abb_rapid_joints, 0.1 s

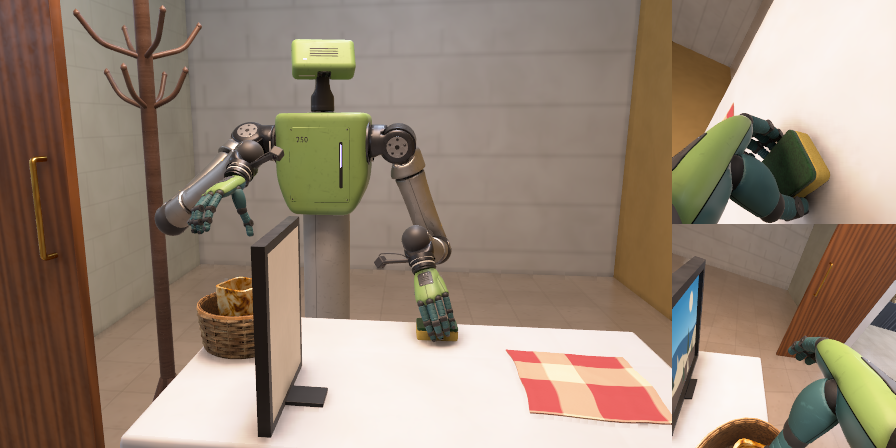R joints 51 27 -46 119 12 -102 77, 577 -113 1076, 34 16 -93, 88 -42 24, 96, tips 15 -21 118, 21 115 119, 4 115 120, -12 116 116, -28 112 97. L joints -10 20 -1 123 -1 -77 6, 426 331 820, -2 30 -95, -100 -2 1, 67, tips 16 -5 125, 21 -88 126, 4 -86 126, -13 -85 123, -30 -86 110. Camera 1623 281 1305, -97 -15 -19, -15 99 -1
T_ROB_R: MoveAbsJ [50.6,27.0,-46.2,118.8,12.1,-101.8,77.0], vmax, fine, tool0;
T_ROB_R: g_MoveTo 96.0;
T_ROB_R: Set_thumb [14.7,-20.7,117.8];
T_ROB_R: Set_index [20.7,114.8,118.6];
T_ROB_R: Set_middle [3.9,115.3,120.2];
T_ROB_R: Set_ring [-12.2,115.8,116.4];
T_ROB_R: Set_little [-28.0,111.8,96.9];
T_ROB_L: MoveAbsJ [-9.7,20.4,-1.2,122.7,-1.4,-77.4,5.9], vmax, fine, tool0;
T_ROB_L: g_MoveTo 66.6;
T_ROB_L: Set_thumb [15.5,-5.1,124.8];
T_ROB_L: Set_index [20.9,-87.7,125.9];
T_ROB_L: Set_middle [3.7,-85.6,126.3];
T_ROB_L: Set_ring [-12.9,-84.8,122.8];
T_ROB_L: Set_little [-29.6,-86.3,110.2];

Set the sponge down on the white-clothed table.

T_ROB_R: Set_thumb [14.6,-20.9,117.7];
T_ROB_R: Set_index [20.7,114.7,118.7];
T_ROB_R: Set_middle [4.2,114.7,120.5];
T_ROB_R: Set_ring [-12.6,115.3,116.8];
T_ROB_R: Set_little [-28.4,112.7,95.5];
T_ROB_L: MoveAbsJ [-9.5,20.5,-1.2,122.8,-1.3,-77.7,5.8], vmax, fine, tool0;
T_ROB_L: g_MoveTo 83.5;
T_ROB_L: Set_thumb [15.0,2.9,124.2];
T_ROB_L: Set_index [20.9,-96.1,125.4];
T_ROB_L: Set_middle [3.6,-95.5,125.5];
T_ROB_L: Set_ring [-11.9,-96.7,121.2];
T_ROB_L: Set_little [-28.0,-95.5,107.0];
